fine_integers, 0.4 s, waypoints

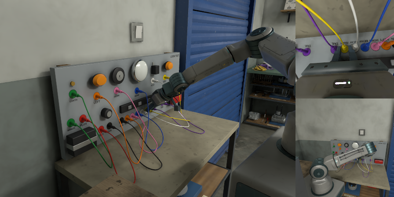R 734 -95 94, 70 10 -70, -14 99 0, 23. Base. Camera 8 620 453, 69 -67 -29, -70 -72 0
73383,-9471,9432,-1610,23473,667,2335,0,0,0

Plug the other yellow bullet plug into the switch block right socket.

70577,-9919,11649,-1619,23479,672,2335,-7,0,-4
